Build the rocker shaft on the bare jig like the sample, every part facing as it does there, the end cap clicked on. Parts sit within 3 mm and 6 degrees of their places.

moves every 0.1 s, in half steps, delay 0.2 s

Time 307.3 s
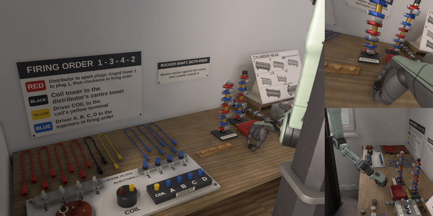C524 R610669525466594496489500599021t519528649i520584650m508552589r487548580e601594423

Rt500505500i500496500
Rt500504500i501496500
Rt500504500
Rt499504500i500496500
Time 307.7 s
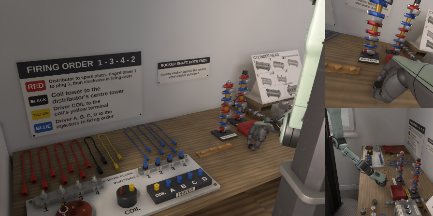C524 R610669525466594496489500599013t520534649i520579650m508552589r487548580e601594423

Rt499504500i500496500
Rt500502499i500498499
Rt500507498i501494498m500500498r500501497
Rt501511496i502490497m500500496r500500496
Ri501491498
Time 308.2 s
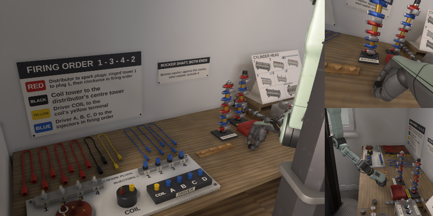C524 R610669525466594496489500599010t520536649i521577650m508552589r487548580e601594423

Rt501510497i501490497m500500496r500500497
Rm500500496r500500497
Rm500500496r500500497
Rm500500496r500500497
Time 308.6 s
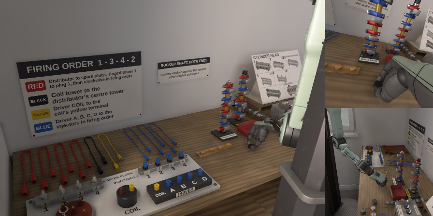C524 R610670525466594496489500599008t520537648i521577649m508552584r487549575e601594423

Rm500500496r500501497
hold
Rm500501497r500501497
R499486502
